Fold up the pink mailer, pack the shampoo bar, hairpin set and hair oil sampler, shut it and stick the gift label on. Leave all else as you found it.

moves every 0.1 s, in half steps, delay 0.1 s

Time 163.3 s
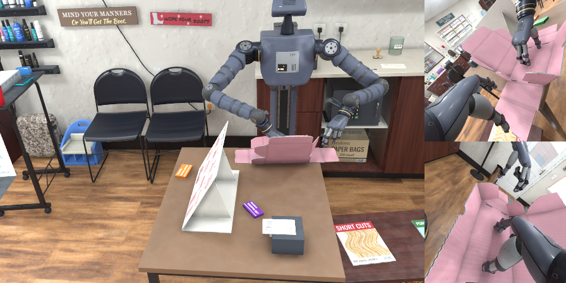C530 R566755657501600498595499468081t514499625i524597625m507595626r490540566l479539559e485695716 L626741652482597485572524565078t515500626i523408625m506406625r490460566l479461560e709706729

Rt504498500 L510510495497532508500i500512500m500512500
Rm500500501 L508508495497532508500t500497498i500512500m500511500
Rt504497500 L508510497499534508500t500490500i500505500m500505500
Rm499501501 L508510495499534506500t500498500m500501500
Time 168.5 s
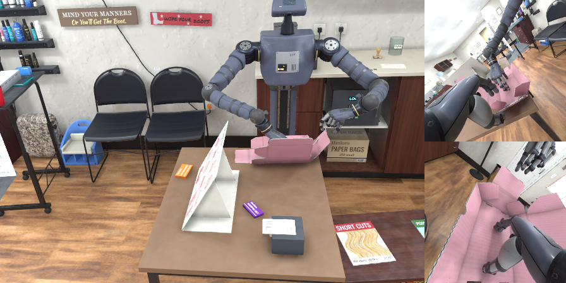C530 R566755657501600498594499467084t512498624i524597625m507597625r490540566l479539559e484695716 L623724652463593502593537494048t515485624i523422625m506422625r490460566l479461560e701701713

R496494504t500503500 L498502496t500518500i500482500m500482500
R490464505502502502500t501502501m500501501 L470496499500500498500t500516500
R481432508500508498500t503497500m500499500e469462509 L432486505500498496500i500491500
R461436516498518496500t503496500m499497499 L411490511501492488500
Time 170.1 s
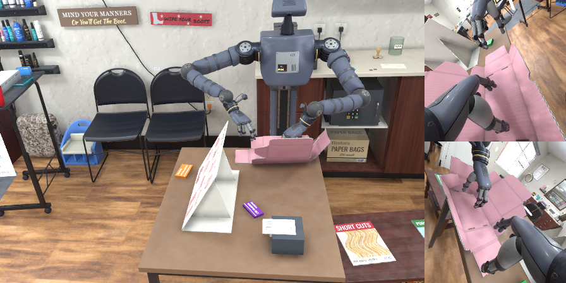C530 R525736672511598483553480418084t515497625i524597625m506597625r490540566l479539559e455677759 L580751656500600501598500519085t515503624i524403626m506404625r490460566l479461560e673708698

L500534500
L502528500
R502500500500500502500 L502526500
L504528502m500498501
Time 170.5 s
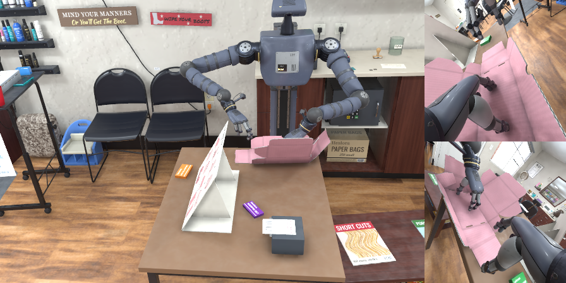C530 R524736672511598482551479417084t515497625i524597625m506597625r490540566l479539559e455677760 L580755656499600499598501519085t515504624i524403626m506405624r490460566l479461560e672710699

L504528502
hold
Lt500498501m500496502
Lm500495502
hold
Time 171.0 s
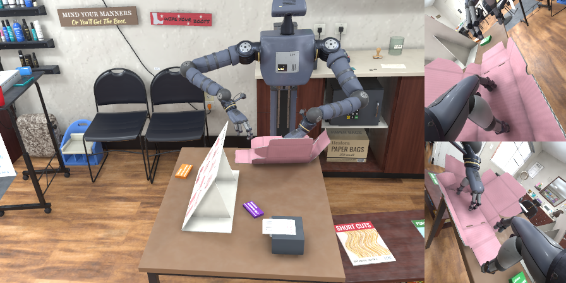C530 R524736673511598482551479417084t515497625i524597625m506597625r490540566l479539559e455677760 L580755656499600499598501519085t515505624i524403626m506406625r490460566l479461560e672710699

R499502494 Lt500497501m500494502
R501504490 Lm500493502
hold
Lt500497500m500492501
hold
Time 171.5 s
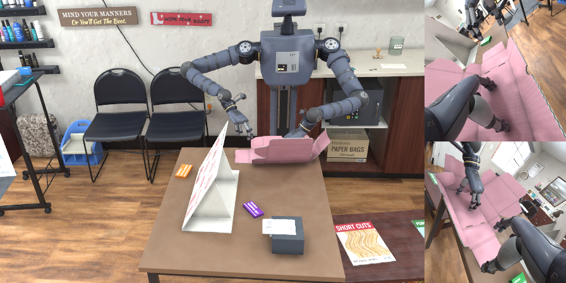C530 R524736672511598482551479417084t515497625i524597625m506597625r490540566l479539559e455677759 L580755656499600499598502519084t515504625i524403626m506406625r490460566l479461560e672710699

Lm500492501
Lm500491501
Rt517508501i500508498m500504500r500499501 Lt500497500
Rt546535495i501524490m500514499r499500517l500499506
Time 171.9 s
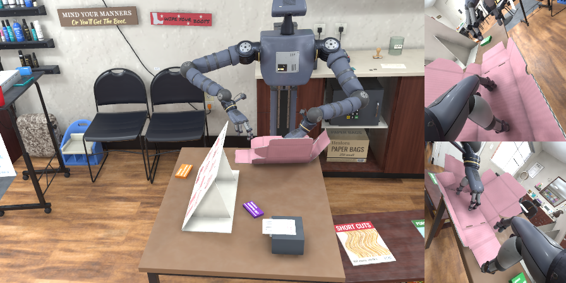C530 R524736672510598482551479417084t519498625i524598625m506598625r490540566l479539559e455677759 L580755656499600499598502519085t515504624i524403626m507405625r490460566l479461560e672710699

Rt557563478i502535482m499533494r496527548l497507529 Lm500490501
Rt537580459i502533479m498548480r493579546l487541544
Rt498575455i501521484m498534484r493598515l480577523
Rt482547469m499517488r496576484l482571499 Lt500497501
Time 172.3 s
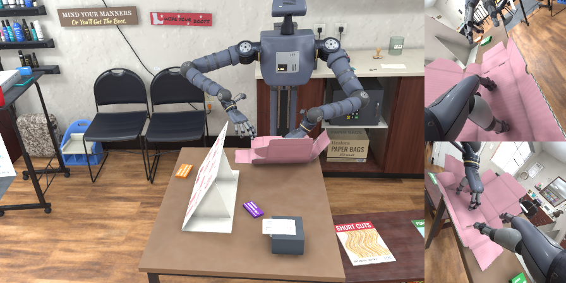C530 R524736672510598482551479417045t576581588i526637604m504645610r484610620l465577606e455677759 L580755656498600499598502519084t515503624i524403626m507404625r490460566l479461560e672710699

Rt486518489i500506494m500507493r500525488l494539486 Lm499490500
Rt496500502i497493507m500497502r500504497l500513490 Lm499489500
Rt496487510i491464524m499463518r501479512l502498502
Rt487474512i490430528m500413507r504431509l507462514
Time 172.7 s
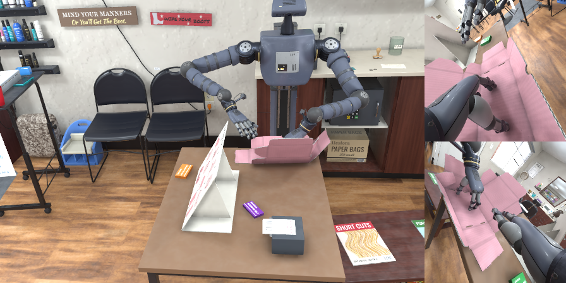C530 R524736672510598482551479417023t560596581i522630610m504639614r483633608l460618590e455677759 L580755656499600499598501519086t515503624i524403626m506402625r490460566l479461560e672710699

Rt475461507i495425516m502407470r507408475l515427496
Rt468458495i500443502m503437453r506430451l515430467
Ri502470496r503472454l504461457 Lm500494501
Ri500489497l504491473
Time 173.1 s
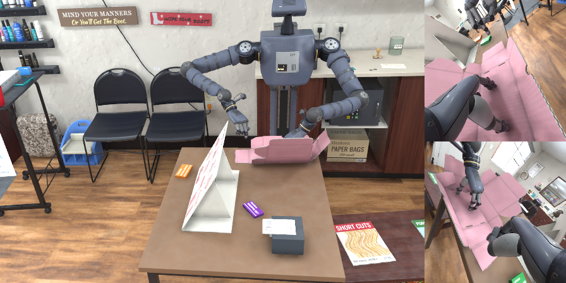C530 R524736672510598482551479417000t528551584i517553626m506544581r490541573l474538569e455677759 L580755656499600499598501519087t515503624i524403626m506400625r490460566l479461560e672710699

Rt495495498i500496499m500499494r500499494l504500494 Lm500495501
R498508500500502500500t499498499i500497499r500500498l502500497
R498536522498508498500t498498499 Lm500496501
R499564548496516496500
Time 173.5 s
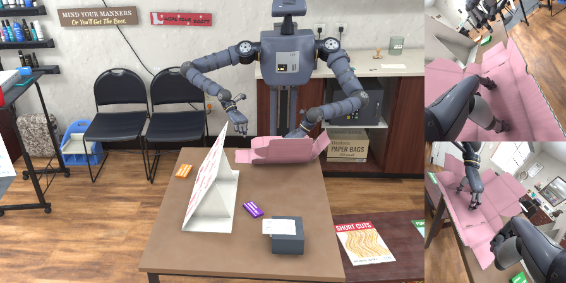C530 R524739674510598481549478415000t523545581i517548625m506543575r490540567l477538560e455678761 L580755656499600499598501519087t515504624i524403626m506400625r490460566l479461560e672710699

R504570558493520495500t498499499 Lm500497501
R509560553491522495500 Lt499496501
R520548542492526497500 Lm500498501
R533534531494532497500e515552507
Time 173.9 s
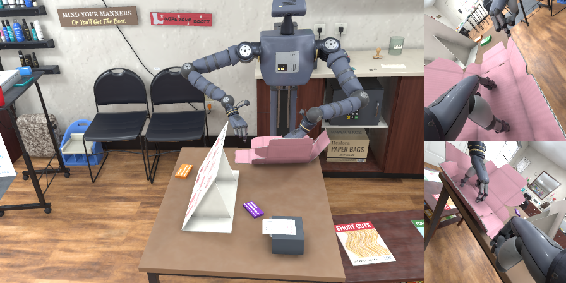C530 R526752686509596473533472410000t521544580i517548625m506543575r490540567l478538560e455684769 L580755656499600499598501520087t515504624i524403626m506401625r490460566l479461560e672710699

R542518516494536499500e523568494 Lt500495501i500501500m500501501
R546508499496536500500 Lt500489501i500504500m500505500r500500498l500500498
R540500474500538500500 Lt500481501i500508501m500509500r500500497l500500497
R520490440502538500500 Lt501479501i500508501m500510500
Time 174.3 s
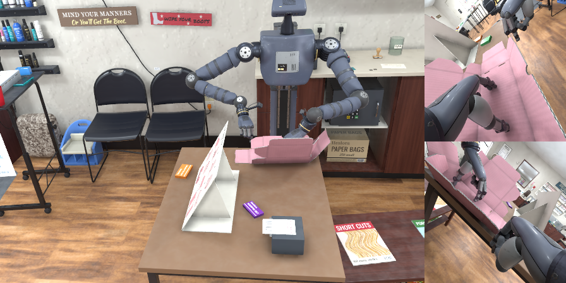C530 R535754687503595469506469405000t521544580i517548625m506543575r490540567l478538560e463701765 L580755656499600499598501519085t515504624i523406626m506401625r490460564l479461558e672710699

R507486425502530502500 Lt501482501i500506501m500509501r500500497l501500497
R503492433500514502500i500499500 Lt500489501i500503501m500504501r500500497
R508494443 Lt500494501i500501500m500501501l501499497
R517488446i500501500 Lt500497501m500499501r500500497
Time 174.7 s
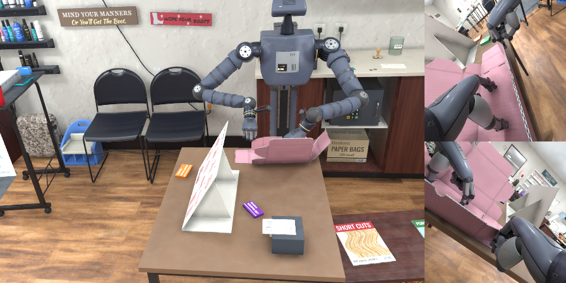C530 R536751673498595469494469405000t521544580i517546624m506543575r490540567l478538560e471710755 L579755656500600499598501519077t515499625i523407626m506407625r490460561l479461555e672709699

R529482449 Lt500499500i500499499l500499498
R542482454i500502501e533518449 Lt501500500i500498500m500498501r500499499l499499499
R539488466 Lt500501500r499499501l500500501
R521496484 Li500498500m500497501l500500502
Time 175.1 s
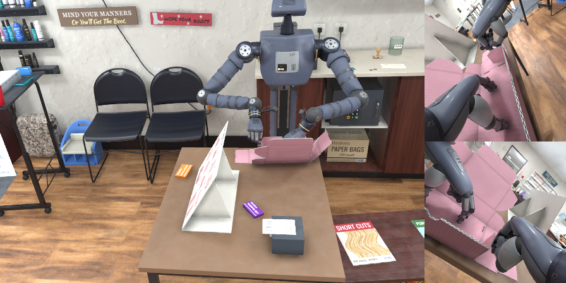C530 R544747664498595469494469405000t521544580i518546624m506543575r490540567l478538560e477714745 L579755656500600499598501519078t515500625i523405626m506408625r490459559l479460553e672709699

R506500495i499503501 Lt500501500r500500503l500501503
Lt500502500
R500502496 Lm501496501r500500502l500500502
Lr500500502
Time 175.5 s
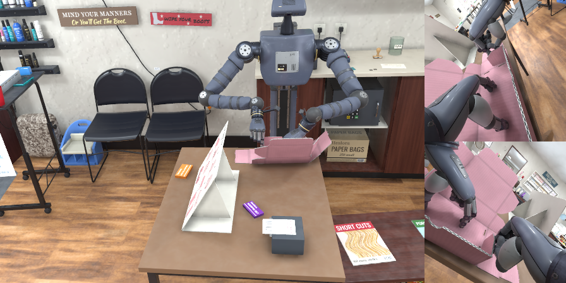C530 R544747664498595469494469405000t521544580i517549625m506543575r490540567l478538560e478715745 L579755656500600499598500519079t515500625i523404626m506408625r490459563l478460557e671709699

R503504494t500501500 Ll501500501
R513508485
R522512482 Ll501500501
R533514493
R541516506i500499500 Lr500500501l500500501
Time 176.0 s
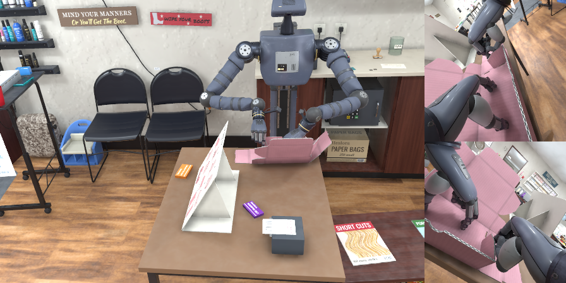C530 R547748661498595469494469405000t520544580i517549625m506543575r490540567l478538560e482717742 L579755656500600499598500520079t515500625i523404626m506408625r490459564l479460558e671709699

R544518518
R541514526
R533512527
R514510515
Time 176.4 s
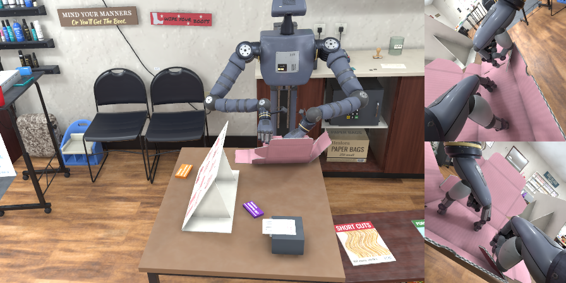C530 R556751667498595469494469405000t521545580i517548625m506543575r490540567l478538560e487722743 L579755656500600499598500520079t515500625i523404626m506408625r490459565l479461559e671709699

R474498482e478482498
R434488464e450460503
R412482483e432450527
R409486499e431448539
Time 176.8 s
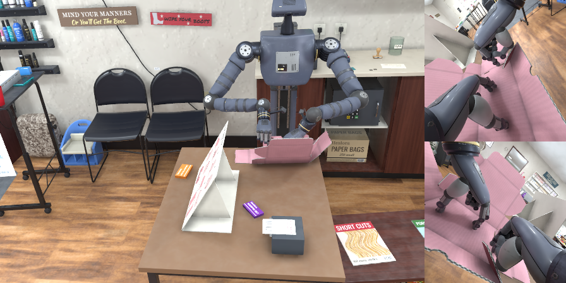C530 R548749664498595469494469405000t521545580i517548625m506543575r490540567l478538560e478716745 L579755656500600499598500520079t515500625i523404626m506408625r490459565l479461559e671709699

R429490471e455458516
R447496435
R456498418
R456498418
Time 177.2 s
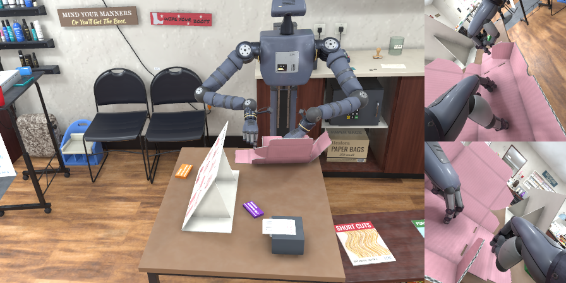C530 R533747656498595469494469405000t521545580i517548625m506543575r490540567l478538560e473709745 L579755656500600499598500520079t515500625i523404626m506408625r490459565l479461559e671710699

R456496420
R461496431
R478500460
R493502487
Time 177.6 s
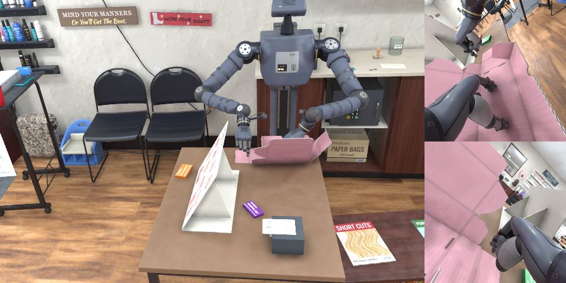C530 R524746641498595469494469405000t521545580i517548625m506543575r490540567l478538560e473706740 L579755656500600499598500520079t515500625i523404626m506408625r490459565l479461559e671710699

hold
hold
hold
hold
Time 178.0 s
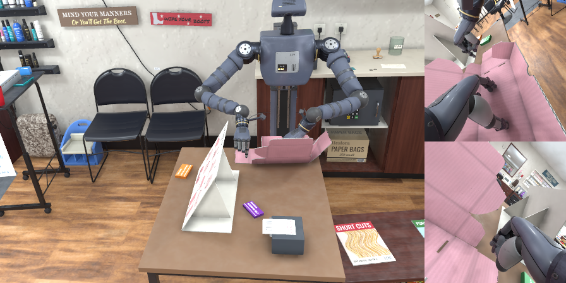C530 R524746641498595469494469405000t521545580i517548625m506543575r490540567l478538560e473706740 L579755656500600499598500520079t515500625i523404626m506408625r490459565l479461559e671710699

R502504498
hold
R502504498
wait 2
R499522466e512502481
R502542440
R525538443
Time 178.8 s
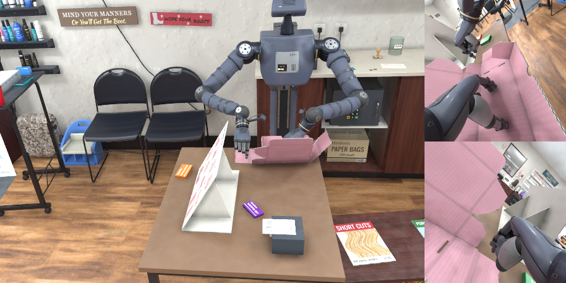C530 R524749636498595469494469405000t521545580i517548625m506543575r490540567l478538560e477708736 L579755656500600499598500520079t515500625i523404626m506408625r490459565l479461559e671710699

R547522467
R539494504
R522474536
R515470553
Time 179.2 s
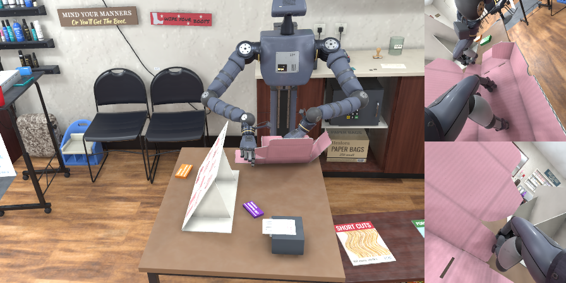C530 R531751633498595469494469405000t521545580i517548625m506543575r490540567l478538560e480711734 L579755656500600499598500520079t515500625i523404626m506408625r490459565l479461559e671710698

R526476560i500499500
R552486555498500500500e501510512
R571496543494500501500
R575506523492498501500i500499500
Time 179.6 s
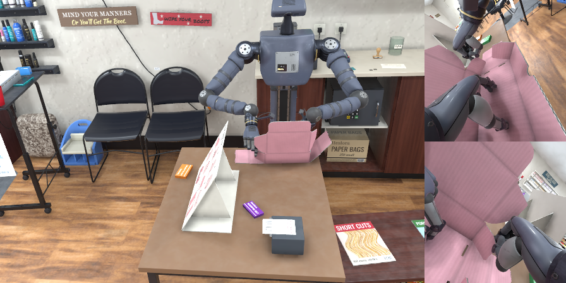C530 R539746646498594467494467406000t521545580i517548625m506543575r490540567l478538560e481713737 L579755656500600499598500520079t515500625i523404626m506408625r490459565l479461559e671710699

R569516505492498501500i500499500
R555518489492500501500
R542518478492500501500
R531520471
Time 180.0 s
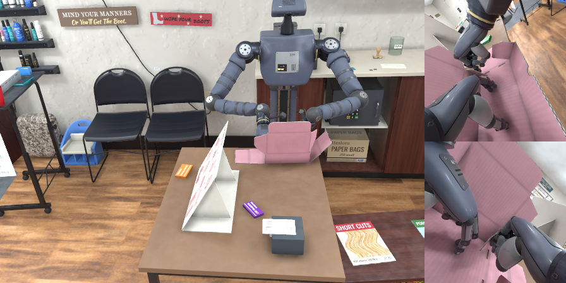C530 R553748647497592461494461408000t521544580i517546624m506543575r490540567l478538560e490720735 L579755656500600499598500520079t515500625i523404626m506408625r490459565l479461559e671710699

R523522470
R517520470i500502501e520502482
R508516477e511498487
R488500499e488494503
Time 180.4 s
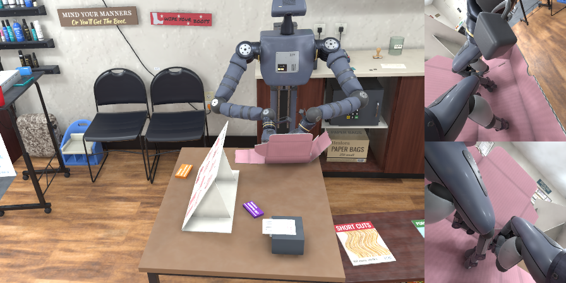C530 R557752641497592460495460409000t521544580i518546624m506543575r490540567l478538560e495721731 L579755656500600499598500520079t515500625i523404626m506408625r490459565l479461559e671709699

R470486523504500500500
R459478534i499502501
R455476533506500499500
R433482511510500499500
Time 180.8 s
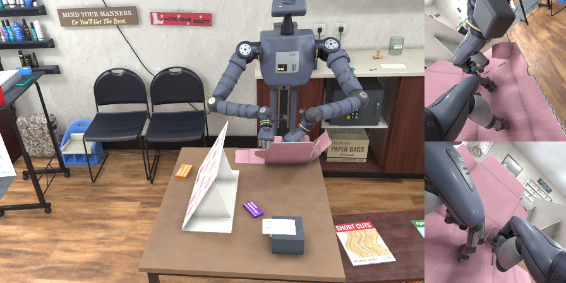C530 R551749647498592461495461408000t521545580i517548625m506543575r490540567l478538560e486718736 L579755656500600499598500520079t515500625i523404626m506408625r490459565l479461559e671709699

R412488488514500499500i500501500
R423488497513492493500i500501500e436444522
R445484517513486485500i500501500
R459480528512484483500
